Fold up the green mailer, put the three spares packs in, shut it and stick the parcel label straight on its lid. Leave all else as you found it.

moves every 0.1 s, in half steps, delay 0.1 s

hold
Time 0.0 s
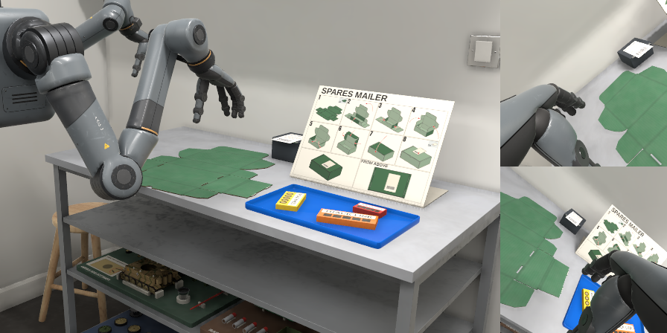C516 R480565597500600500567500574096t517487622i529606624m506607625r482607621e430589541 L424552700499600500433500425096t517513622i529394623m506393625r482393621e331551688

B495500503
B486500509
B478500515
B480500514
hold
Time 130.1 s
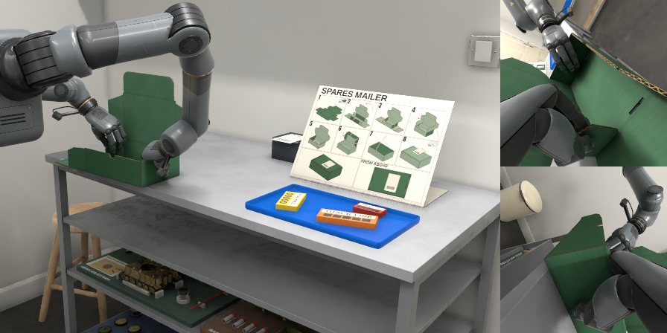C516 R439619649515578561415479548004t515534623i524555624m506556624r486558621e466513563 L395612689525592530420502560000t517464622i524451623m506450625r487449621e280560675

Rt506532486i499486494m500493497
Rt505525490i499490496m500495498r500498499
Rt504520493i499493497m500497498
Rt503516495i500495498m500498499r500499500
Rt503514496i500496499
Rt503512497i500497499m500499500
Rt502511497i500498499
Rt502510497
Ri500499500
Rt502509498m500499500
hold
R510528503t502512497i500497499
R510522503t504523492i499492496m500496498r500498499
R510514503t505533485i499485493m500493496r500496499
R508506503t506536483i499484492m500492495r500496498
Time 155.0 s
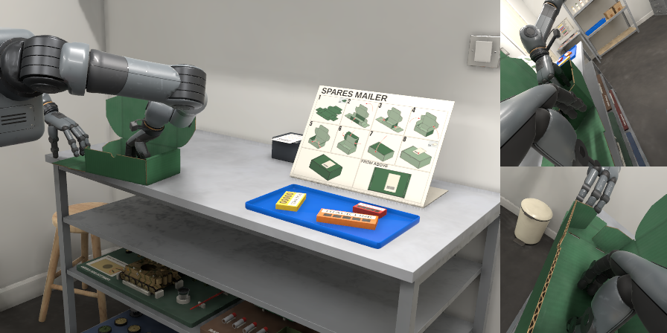C516 R421621663504600496432506573043t517517624i526575624m506578624r485577621e464545571 L362615686518598489415521548089t517506624i528401625m506401625r483401621e260551664

Rm500500501 L574500493
L569500470e533518519
Ri501510502 L554500448
L538500437
L519500454
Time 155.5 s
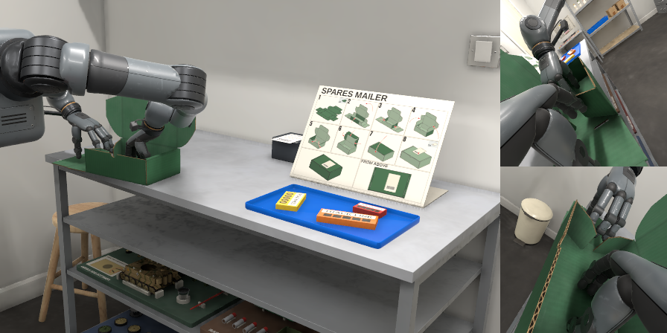C516 R421621663504600496432506573043t517517624i526575624m506578624r485577621e464545571 L380615682518598490415521548088t517506624i528402625m506401625r483401621e271558670

Ri501511501 L506498485i500498499
Rm500499500 L502472502
L501440508
Rm500499500 L485440518
Ri501511500 L464462527
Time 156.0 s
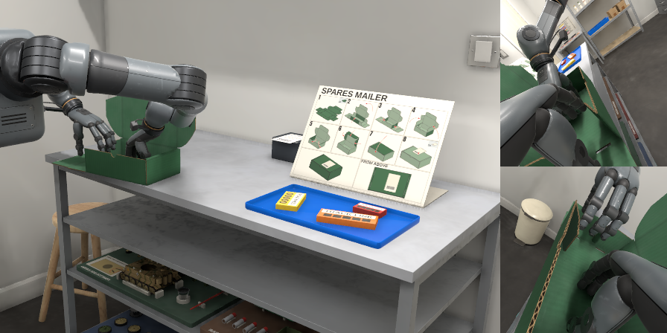C516 R421621663504600496432506573043t517517624i526575625m506578625r485577621e464545571 L382608677519598490415521548089t517506624i528401624m506401625r483401621e270556670

Ri501511500 L446484536
Ri501511500m500499500 L437494541
Rm500499500 L435496539i500501501e468466481
Ri501512501m500499500 L436498537t500502500i500498501m500497500r500498500e470464481
L437502527497498493500t500507498i501493499m500492500r499494500
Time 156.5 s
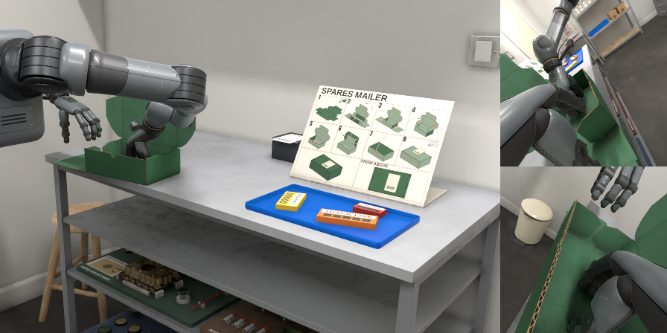C516 R421621663504600496432506573043t517517624i526576624m506577624r485577621e464545571 L368602685519598490415521548089t517506624i528400624m506401625r483401621e262547666

L439508515492494487500
Ri501512501 L441514501489492480500r500495500
Ri501512501 L444516494486490474500
Rm500501500 L445518488484488471500
L446520486484488469500
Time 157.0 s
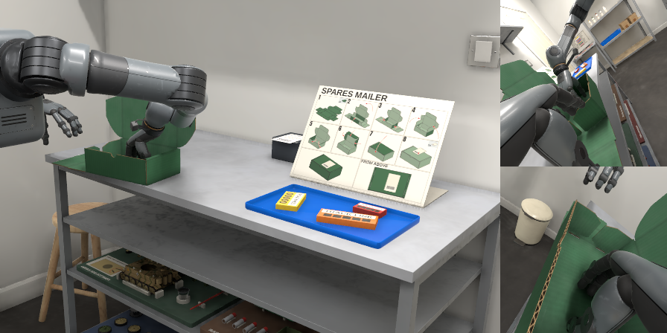C516 R421621662504600496432506573042t517517624i526576624m506576624r485577621e464545571 L352604687534593485417537541096t516513622i529394623m506393625r482394621e251547654

Ri501513501 L446522486484488469500e475548427
L449520486486488472500
L467514493491492482500
L488508498
hold
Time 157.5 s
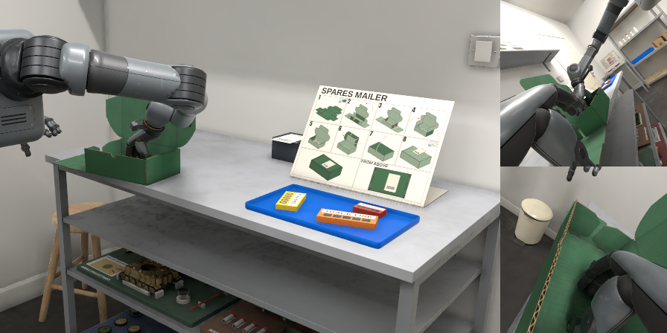C516 R421621662504600496432506573043t517517624i526576625m506577625r485577621e464545571 L339607682559579481426562526096t516513622i529394623m506393625r482393621e244558636

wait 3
Ri501513500 L501502504
hold
L501502504
hold
hold
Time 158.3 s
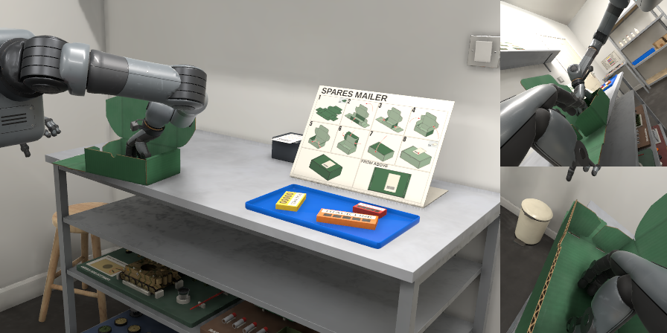C516 R421621662504600496432506573043t517517624i526577624m506577624r485577621e464545571 L339607682558579480426562526096t516513622i529394623m506393625r482393621e245558636

L496534499494498485500e515554478
Ri501513501 L495568495488496470500e532594462
L495582491485494465500
L495580491487494466500
L495582491487494466500
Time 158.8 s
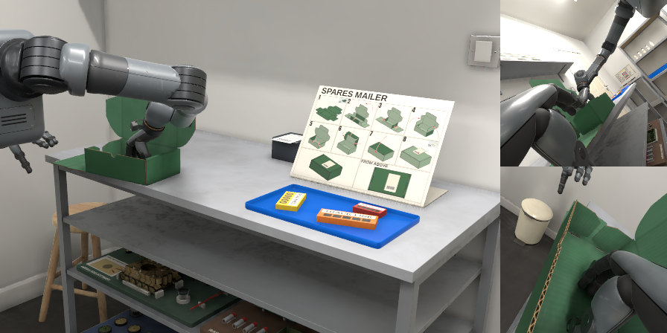C516 R421621662504600496432506573043t517517624i526577624m506577624r485577621e465545571 L338620680574563476439577518096t516513622i529394623m506393625r482393621e250573630

L497582491487494468500e568580480
L501584494488494474500e572568493
L509586497491496482500
L515580510495498491500
L523570524t500497501i500503501m500503500r500503500
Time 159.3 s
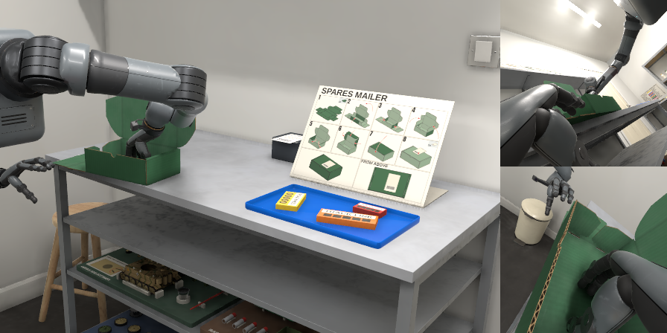C516 R421621662504600496432506573043t517517624i526577625m506577624r485577621e465545571 L339641678588540475460592507096t516513622i529394623m506393625r482393621e268592628

L528538541501500504500t500495502i500505502m500505500r500505500
L529506551503502507500t500496501
L514468543512502514500t500495501i499505501m500505500r500505500
L498440526519500521500t500495501m500501500r500505500e434470484
L492426515523500524500t500484503i500507501m500503500
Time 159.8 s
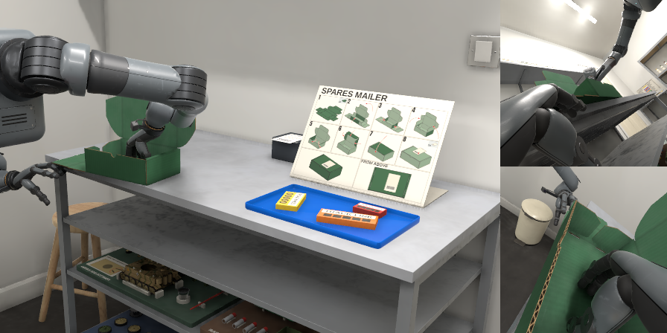C516 R421621662504600496432506573043t517517624i526577625m506577624r485577621e465545571 L345644688585547477455588513091t517508623i528402626m506399625r483400621e277594638

L494426511523502522500t501472504i499512502m500507501r500503500
L507428509528508516500t501465502i499515501m500509501
L517432509531514511500t501476500i500509500
L525436508529518506500t499514498i500499497m500511500r502520500e480470523
L531440509527520508500t499513497i500496496m500515498r501515500
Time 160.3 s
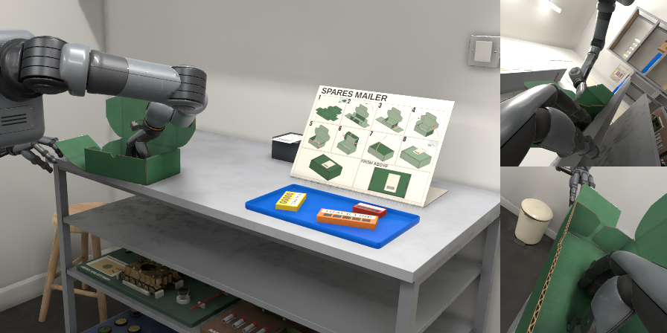C516 R421621662504600496432506573043t517517624i526577625m506577624r485577621e465545571 L345625690575565486444574538040t518472627i526423629m506409626r483404621e262585635

L543444511521524511500t499519497i501492496m500508498r501506500
L555452510512526512500t500497498i500503498m500513498r501506500
L562456507497520508500t500501499i500499499m500504499r500500499
L560456503486510502500t500501500i500499500m500500499r500499500
L557456500478504497500t500504499m500494500
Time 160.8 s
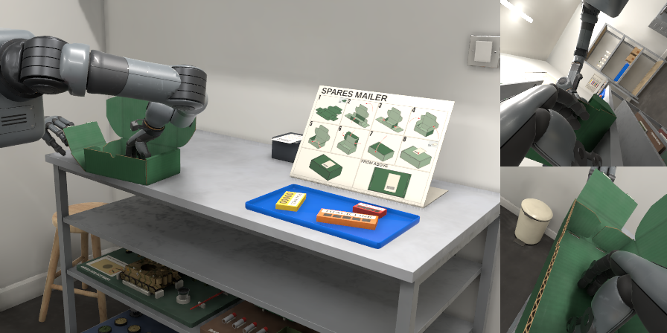C516 R421621662504600496432506573043t517517624i526577625m506577624r485577621e465545571 L358611692567571478448565556049t517487624i527419625m506425623r484420621e264579648

L555458496474500496500t500502499i500499500m500493501
L559458495479496507500t500501500i500499500m500494502r500497500e516492525
L564460493487494520500m500494501r500499500
L566462492492492527500i500499500m500495501
L566468490494492527500
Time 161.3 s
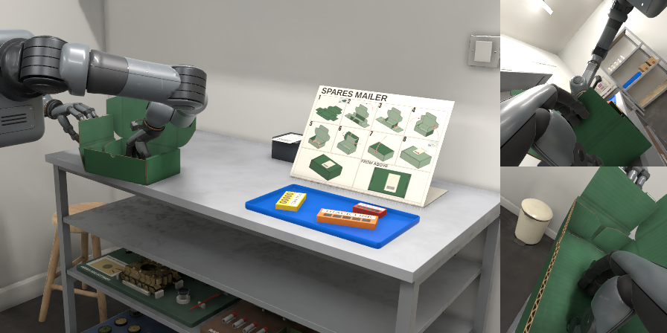C516 R421621662504600496432506573043t517517624i526577625m506577624r485577621e465545571 L374599689561572468442569543058t516491624i527416625m506417625r484415621e271578656

L564488481501496522500r500501500
L560506475507498517500m500500499
L537510481506498511500
hold
L502504502
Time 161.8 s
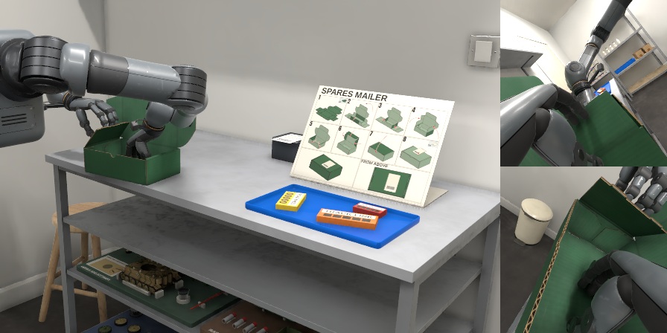C516 R421621662504600496432506573043t517517624i526577625m506577624r485577621e465545571 L387597684549582471430557542058t516491624i527418625m506415624r484416621e275573664

Li500498500m500501501
L504506503i500498500
L517522494502500502500i500498500
L530536486503500507500t500499500i500499500m500501500e515502508
L528536488510500516500t501498500i500503500
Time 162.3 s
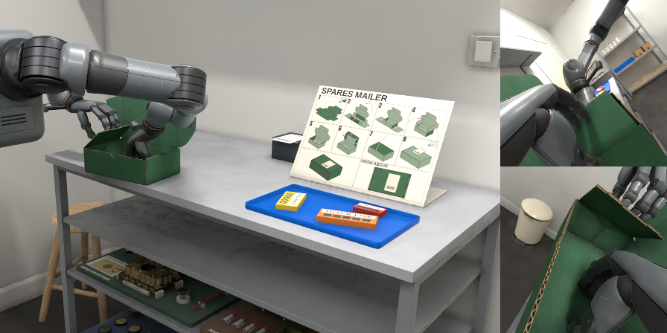C516 R421621662504600496432506573043t517517624i526577625m506577624r485577621e465545571 L389599683549582471429557542058t516491624i527416625m506416625r484416621e276574664

L519528495516498527500t501493500i500506500m500502500r500501500
L512522498522498530500t501486498i499509499m500504499
L510520500526498526500t501485498i499509499m500505499r501507500
L508520499529498521500t500493500i500504500m500502500
L510522500532498517500t500498500i500501500
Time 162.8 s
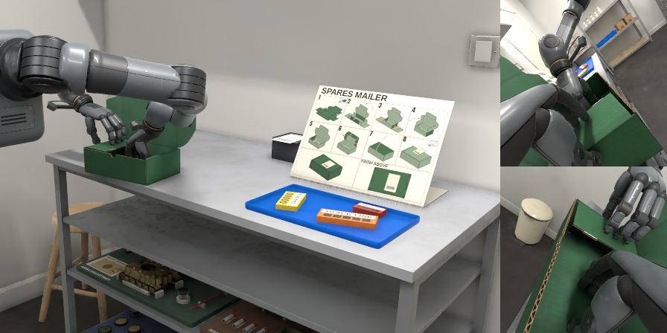C516 R421621662504600496432506573043t517517624i526577625m506577624r485577621e464545571 L392606682529595489419531550045t518484623i526423624m506421624r484420621e278568670

L510524500534496513500
L508522501535496509500t500492499i500505500m500504500r500504500
L504520503530496503500t500494500i500504500r500505500
L501520506525498498500
L501520506521498495500
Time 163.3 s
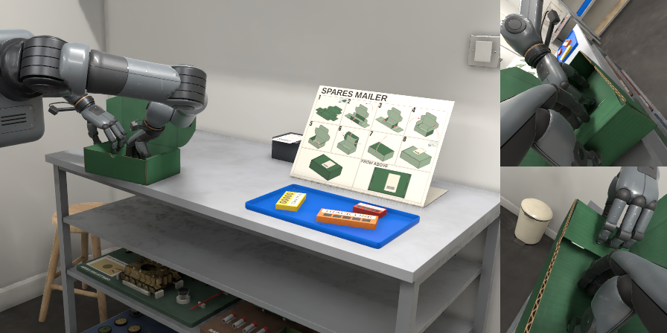C516 R421621662504600496432506573043t517517624i526577625m506577624r485577621e465545571 L393610682521596518415508552043t517484624i526425625m506424624r485426621e278564672

L501520506521498493500t500493499i500504500m500502500r500503500
L497520508519498493500m500502500
L497520508520500491500t500492499i500505500m500503500r500503500
L497520508520500489500t501492499i500506499m500503500r500503500
L495518509518500489500t501491499i500506499m500503500
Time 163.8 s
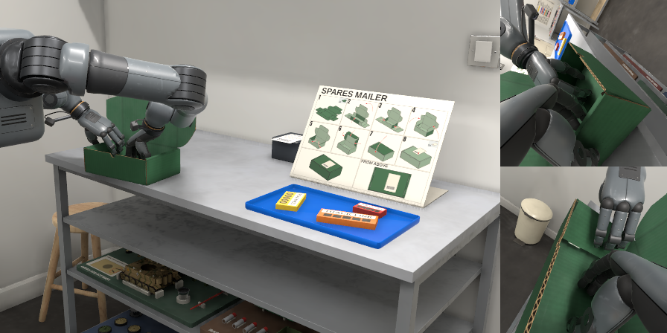C516 R421621662504600496432506573043t517517624i526577625m506577624r485577621e464545571 L393613684527589536415504553036t517480623i526428625m506427624r485430621e274566668

L495516509514502490500t501490499i500507499m500503500r500502500
L495514509510502489500t501490498i499507499m500504499r500502500
L494514511508502489500t501490498i499508499m500504499r500503500
L494512511505504491500t501490498i499508499m500504499r500503500
L494512511505504491500t501490498i499508498
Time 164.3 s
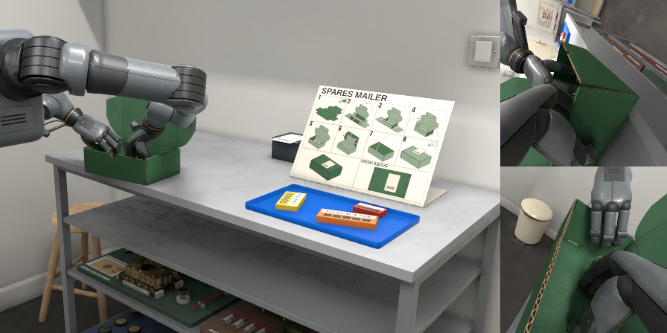C516 R421621662504600496432506573043t517517624i526577625m506577624r485577621e464545571 L391616685537582545417507555023t517472622i525433624m506432623r486434621e269568663

L494512511505504491500t501490498i499508498m500503500r500502500
L496510512503504492500t501490498i499510498m500503500r500502500
L498508512499504494500t501490498i499512497m500503500r500502500
Ri501511500 L499506510497504495500t502488497i499514496m500504499r500502500
L499504508496504497500t502486497i499515496m500505499r500502500
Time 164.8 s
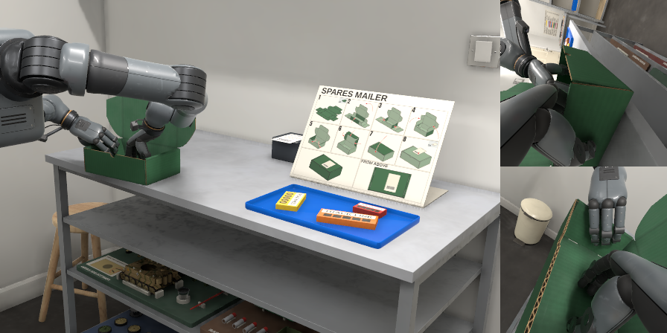C516 R421621662504600496433506574044t517517624i526578625m506577624r485577621e464545571 L390616686545577545420512558019t517469622i525433624m506435624r486437621e266565662

L499504506496504497500t502485496i499515496r500502500
Ri501510501 L501502506497504495500t502484495i499515495
L501500506497504495500t502482494i499516495m500505498r500502500
Ri501509501 L501500506497504495500t502481494i499517495m500506498
hold
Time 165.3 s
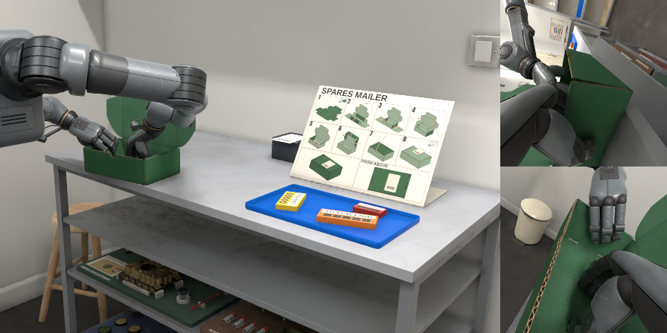C516 R421621663504600496432506574044t517517624i526578625m506577624r485577621e465545571 L390616686549577541422517561017t517468622i525434625m506437624r486439621e265561664

L501500504t503479493i499518494r500505498
Ri501508501
Lt503477492i498519493m500507497
hold
Ri501508500 Lt503476491i498520493m500507497
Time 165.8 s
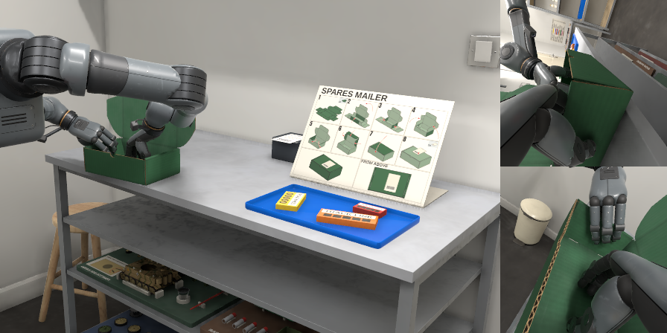C516 R421621663504600496433506574044t517517624i526578625m506577624r485577621e465545571 L390615686550577541423517561016t517468622i525435625m506437624r486441621e265559665

Lt503475490i498521492
Ri501507500 L502504502500500502500t503478492i499517494
L504510501503494507500t502485495i499512496m500504498r500503499
L506516501506490511500t502490497i499509497m500502499r500502499
Ri501506501 L504522501508486515500t501492498i500507498m500501500r500501500
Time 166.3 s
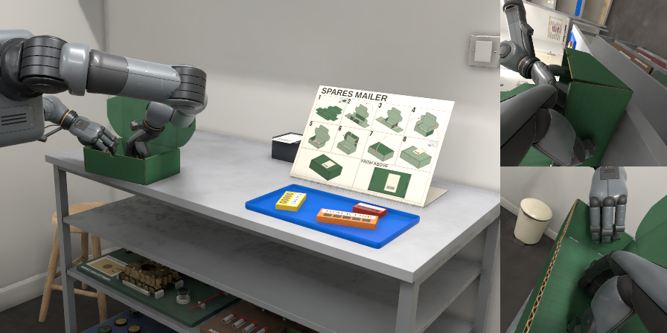C516 R421621663504600496433506574044t517517624i526578625m506577624r485577621e464545571 L390616686546577544421514559014t517468622i525437624m506439623r486441621e265562664

L504526503506488513500t501493499i500506498
Lt502494499i500505499m500499500r500499500
L499520506499498504500t503494499i500504499
Ri500505501 Lt503495499m500499500
Li500504499r500499500
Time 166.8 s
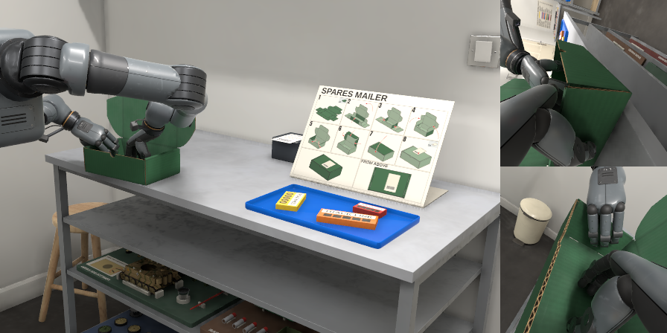C516 R421621663504600496433506574044t517517624i526578625m506577624r485577621e464545571 L391617686539578550417506555017t516471623i525436624m506438623r486441621e267570660

Ri500504501 L499512504t503488497i500509497m500502499
Lt504477492i499515495m500506498r500501500
L499508504498500502500t505470488i499519493m500508497r500504499
Ri500504500 L499506504498502500500i499519493
L500504502498502498500t504470487i498520492m500508497r500504499
L500502502496504497500t504471488
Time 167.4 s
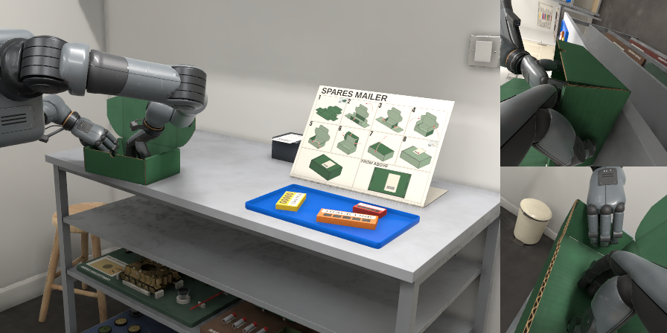C516 R421621663504600496433506574043t517517624i526577625m506577624r485577621e464545571 L390617687539578549417507555012t517468622i525439624m506440623r486441620e267570660

L500500500495506495500t504471488m500507498r500504499
L502496498495506493500t504475490i499513496r500505498
L502496498497504495500
hold
L502498500498502498500
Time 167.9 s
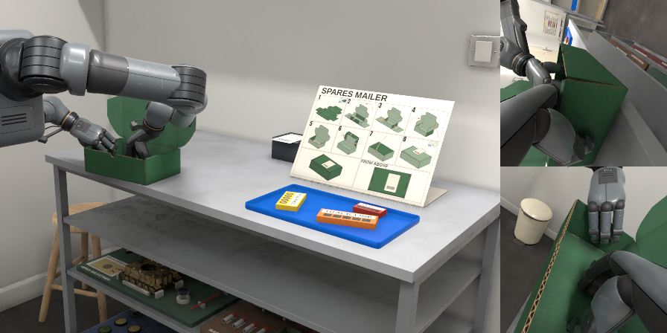C516 R421621663504600496432506574043t517517624i526576624m506577624r485577621e464545571 L390617687544578545420512558004t517464622i524444623m506443623r486442620e266565662

Lt504474488i499514493m500506497
Ri501506502
hold
L504502499500500498500t504479492i499511496m500505498
Ri501507501 L505510497499504494500t503482493i500509496m500504498r500504499
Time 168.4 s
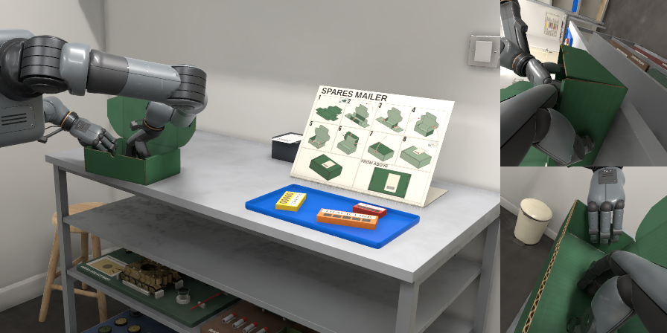C516 R421621663504600496433506574043t517517624i526576625m506577624r485577621e464545571 L390617687545578544420512559004t517464622i524444623m506443622r486442620e266564663

L505520497498506490500t503485494i500507497
Ri501508500 L505528497498508490500t503486495i500506498m500503499r500503499
L502530498497506493500t503487496i500504499m500502499r500504499
L502528498t503485495i500505498m500501500r500502499
hold
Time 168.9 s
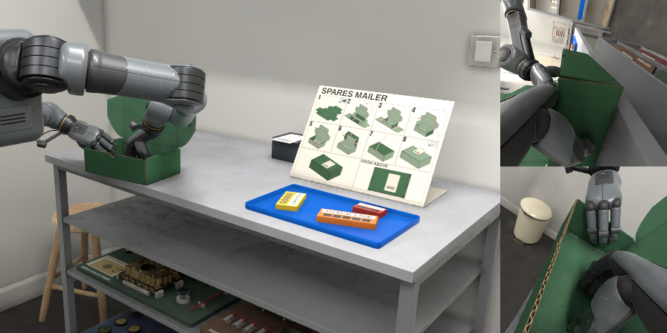C516 R421621663505600496433506574043t517517624i526577625m506577624r485577621e464545571 L390618687552574542424518562005t515466622i524445623m506444622r487443621e265560665

Lt503485495i500504498m500500501
Lt504486496
L504526499500502498500i500504499r500501500
Lm500500499
Lt504486496
hold
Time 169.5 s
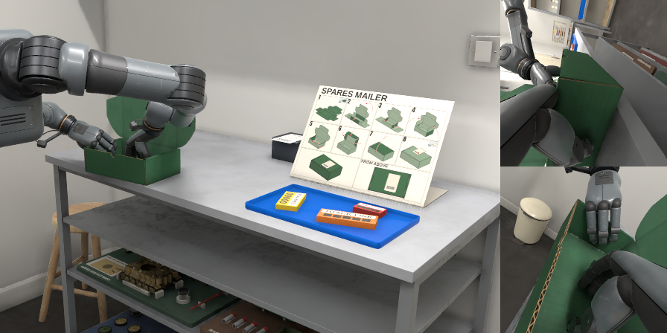C516 R421621663505600496433506574043t517517624i526577625m506577624r485577621e464545571 L390618686552574542423519562006t515466622i524445623m506443623r486443621e265560665

R500496498 Lt504480493i499507497m500502499r500503499
R501450496 Lt505478492
R502404500i500502500 L502526500t505478492i499509496m500504499
R502382502i500495500
R515400492t500493500i500501499m500507500r499507500 L500518502
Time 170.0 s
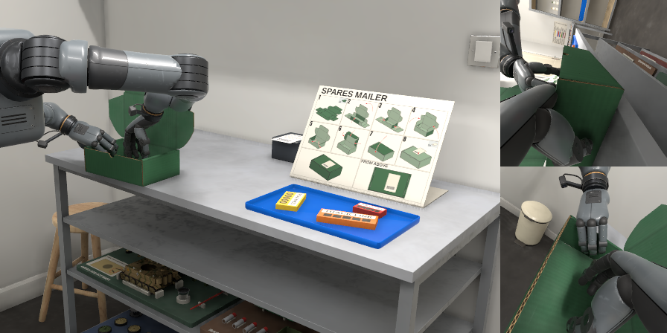C516 R421607662506600495433508573046t517517624i527583625m506577624r485577621e466539570 L391618686553575541424519562005t514465622i524445623m506442623r486441621e266560665

R547440473t500490500i500504499m500509500r499510500 L500506502
R574470455496502499500 L511498510i499510496
R587484444495508495500i500503500 L534498527502504498500m500505498
R590488441493514491500r500501500e510470433 L553500540502506498500
R588492442491516491500e505468438 L558500547e559512535
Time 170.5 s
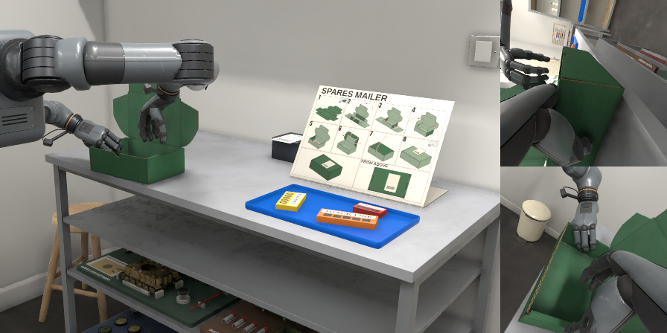C516 R437594651508599493436511576062t516507624i527586624m506586624r484586621e469530557 L396618690553574540425519564004t515464622i524444623m506442623r486441621e269559668

R585492444491516493500 L556502547500504500500e558516531
R587490444491518493500 L556502547500506500500e559522525
R589490445493520493500 L558500547500506498500e563518522
R588494442493522493500 L558502545500506498500
R572492450495518493500 L560500545502506498500
